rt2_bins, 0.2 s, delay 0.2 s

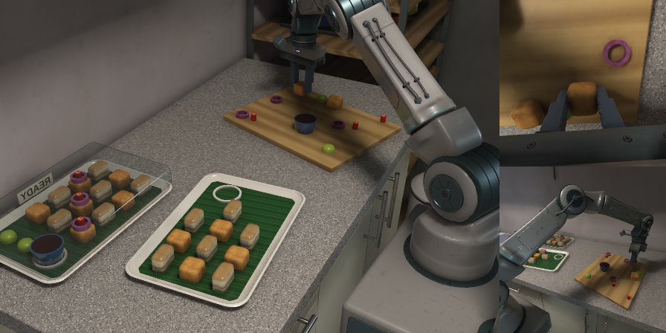R 589 -372 60, 0 -1 -100, 99 -15 0, 34. Camera -81 850 682, 48 -70 -53, -82 -57 0

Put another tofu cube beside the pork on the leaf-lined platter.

0 121 166 132 129 129 136 179
